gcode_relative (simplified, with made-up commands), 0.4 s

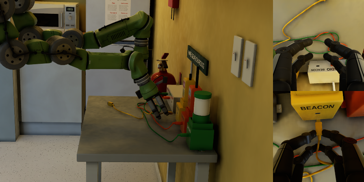R 682 16 35, 51 -4 -86, -7 -100 1, 6, tips 18 -9 145, 18 13 145, -18 4 147, -18 -4 147. L 599 186 140, 0 0 -100, 10 100 0, 24, tips 19 19 146, 18 -20 146, -18 -20 146, -18 19 147. Base. Camera 443 -1572 552, 8 96 -26, 100 -7 3

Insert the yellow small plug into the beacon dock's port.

T1 G91 G1 X0.6 Y-0.6 Z0.2 A0.2 B0.1 C0.1 S0.0
T2 G91 G1 X-0.4 Y-0.2 Z0.3 A0.0 B0.0 C0.0 S24.1
